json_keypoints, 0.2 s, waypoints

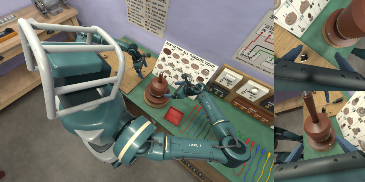R 451 -138 211, -1 71 -71, 100 1 0, 110. L 488 126 152, 16 -34 -93, -90 -44 0, 110. Base. Camera -10 -288 928, 36 37 -85, 67 -74 -3
{"right": {"points": [452.7, -222.6, 295.9, 386.5, -138.7, 211.0, 516.5, -137.1, 210.7]}, "left": {"points": [469.1, 166.4, 262.9, 430.1, 97.4, 151.9, 546.5, 154.2, 151.3]}, "base": [0.0, 0.0, 0.000]}

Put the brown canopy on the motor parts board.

{"right": {"points": [452.7, -222.5, 296.1, 386.5, -138.7, 211.2, 516.5, -137.1, 210.9]}, "left": {"points": [459.4, 158.1, 274.8, 414.2, 81.0, 171.7, 537.8, 119.8, 170.0]}}
